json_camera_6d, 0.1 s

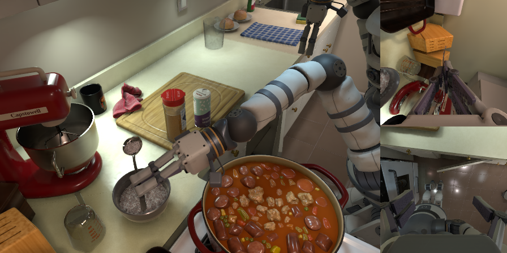R 414 -279 982, 5 76 64, 49 -58 65, 120. L -94 114 555, -86 50 -12, -16 -49 -85, 2. Camera 687, -5 -76 -64
{"right": {"position": [0.414, -0.279, 0.982], "rotation": [-0.869, -0.289, 0.402, 0.493, -0.578, 0.650], "gripper": 0.120}, "left": {"position": [-0.094, 0.114, 0.555], "rotation": [0.488, 0.711, -0.506, -0.165, -0.495, -0.853], "gripper": 0.002}}

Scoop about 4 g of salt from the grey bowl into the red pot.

{"right": {"position": [0.414, -0.279, 0.982], "rotation": [-0.868, -0.289, 0.403, 0.494, -0.578, 0.650], "gripper": 0.120}, "left": {"position": [-0.075, 0.141, 0.530], "rotation": [0.452, 0.720, -0.526, -0.122, -0.534, -0.836], "gripper": 0.000}}
